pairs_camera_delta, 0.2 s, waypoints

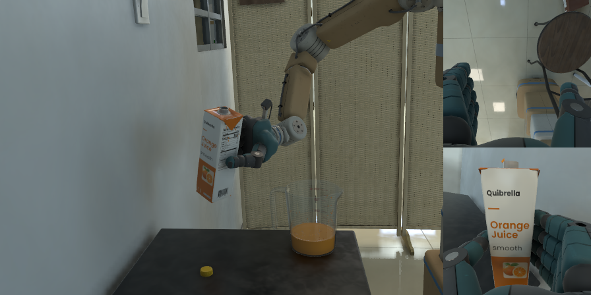R -6 11 1034, -75 21 -62, -65 -40 65, 62, tips 0 -55 180, 43 33 183, 14 33 183, -14 33 183, -43 33 183. L 897 109 467, 8 97 24, -98 3 20, 156, tips 0 97 180, 43 -93 183, 14 -93 183, -14 -93 183, -43 -93 183. Camera 476, -7 -97 -24

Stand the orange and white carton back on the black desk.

R: position x=-37 y=+11 z=-18 rotation rx=-5.4 ry=+3.6 rz=-4.3 grip=-15 thumb thumb_x=+0 thumb_y=+18 thumb_z=-2 index index_x=+0 index_y=-6 index_z=-1 middle middle_x=+0 middle_y=-6 middle_z=-1 ring ring_x=+0 ring_y=-6 ring_z=-1 little little_x=+0 little_y=-6 little_z=-1 | L: position x=+0 y=+0 z=+0
